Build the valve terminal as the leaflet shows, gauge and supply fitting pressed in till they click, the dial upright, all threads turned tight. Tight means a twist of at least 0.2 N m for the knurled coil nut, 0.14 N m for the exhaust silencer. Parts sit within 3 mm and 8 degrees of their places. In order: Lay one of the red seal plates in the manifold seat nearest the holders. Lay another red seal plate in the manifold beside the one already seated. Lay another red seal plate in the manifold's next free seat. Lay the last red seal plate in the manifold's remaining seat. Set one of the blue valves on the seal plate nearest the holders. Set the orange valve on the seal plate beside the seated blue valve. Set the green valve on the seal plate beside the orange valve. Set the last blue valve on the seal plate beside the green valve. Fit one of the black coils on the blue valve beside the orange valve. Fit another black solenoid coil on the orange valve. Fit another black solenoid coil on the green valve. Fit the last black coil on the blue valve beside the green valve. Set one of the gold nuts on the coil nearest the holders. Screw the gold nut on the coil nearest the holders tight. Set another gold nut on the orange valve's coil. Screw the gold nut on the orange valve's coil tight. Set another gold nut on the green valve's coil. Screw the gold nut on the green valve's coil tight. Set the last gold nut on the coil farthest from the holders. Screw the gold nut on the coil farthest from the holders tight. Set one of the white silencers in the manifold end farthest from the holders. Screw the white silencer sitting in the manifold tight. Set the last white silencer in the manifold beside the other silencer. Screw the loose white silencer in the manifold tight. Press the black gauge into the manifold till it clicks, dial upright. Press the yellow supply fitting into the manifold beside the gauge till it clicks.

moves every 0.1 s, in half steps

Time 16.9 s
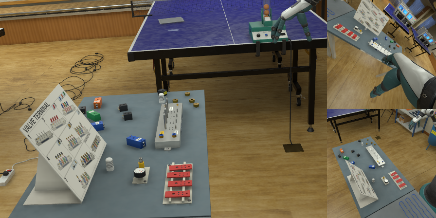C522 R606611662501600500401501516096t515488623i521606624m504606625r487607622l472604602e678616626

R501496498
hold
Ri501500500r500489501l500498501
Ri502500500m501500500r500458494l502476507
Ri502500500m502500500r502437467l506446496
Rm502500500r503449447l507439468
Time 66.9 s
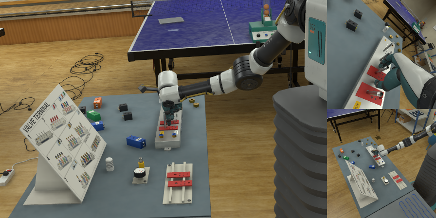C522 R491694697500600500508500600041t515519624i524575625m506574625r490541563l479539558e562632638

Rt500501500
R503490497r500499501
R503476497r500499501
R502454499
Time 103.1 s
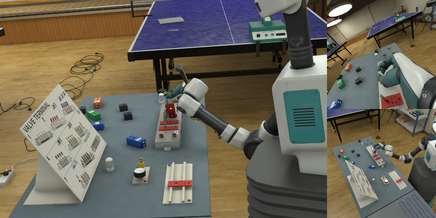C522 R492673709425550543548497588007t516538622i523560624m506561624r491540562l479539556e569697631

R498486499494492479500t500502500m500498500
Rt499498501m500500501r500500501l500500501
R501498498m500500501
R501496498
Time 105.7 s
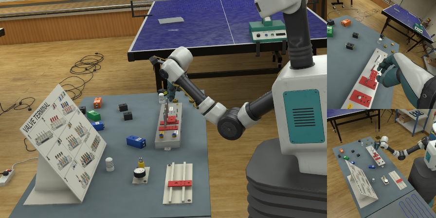C522 R494671701479598501506500600011t515534624i524560625m506560626r490540566l479539559e549678640

R499498496
hold
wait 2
Rt504501500i500505501m500501500
Rt527513497i502525502m500515504r500500505l500500501
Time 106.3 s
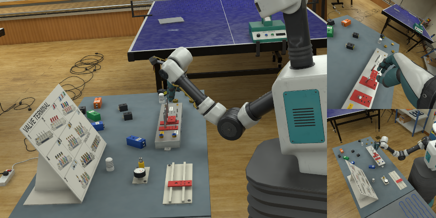C522 R494671700479598501506500600012t515534624i524561626m506560626r490540566l479539559e549678639

Rt545530485i503554493m500548503r498509535l500499513
Rt545546469i503569477m499575489r494551554l493522540
Rt521553458i500554474m498571476r492596531l481565537
Rt497544463i499527481m498542477r495589501l479578514
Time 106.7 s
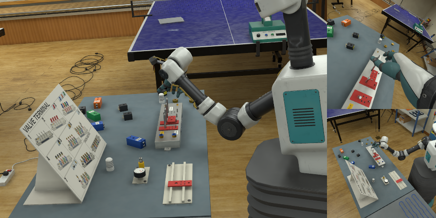C522 R493671700479598501506500600039t569578596i527631609m506634619r485588622l473560600e549678639

Rt490524479i499509492m499517486l486559489
Rt492507495i499499501m499503496l497523487
Rt498493506i494481515m499480513r500494504l501504496
Rt494478513i490449526m499432518r502454516l503481511
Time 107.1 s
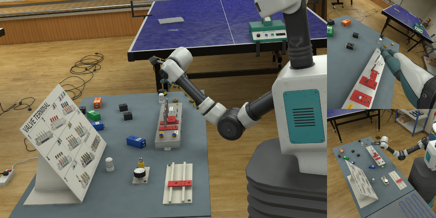C522 R494671700479598501506500600025t558600578i524634606m504645610r483636605l459618591e549678639

Rt484465511i492421520m501403486r505413496l511440508
Rt471457501i497433508m502420458r506416458l517425479
Rt472464493i501456497m502462455r505451451l514445462
Rt480476493i501484497m501492478l509480466
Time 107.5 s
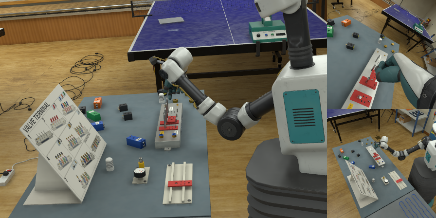C522 R494671700479598501506500600000t532556585i517554626m505545584r490541579l475541578e549678639

Rt490490496r501499491l503498486
Ri500497499m500500495r500500494l501499494
R501498496t498498499l501500495
R500504492
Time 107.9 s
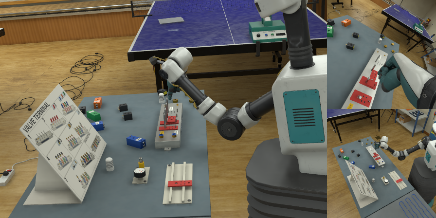C522 R494672700479598501506500600000t522546581i517548625m506544575r490540567l478538562e549678639

R499518490l500501498
R499534490
R500546492
R498552494
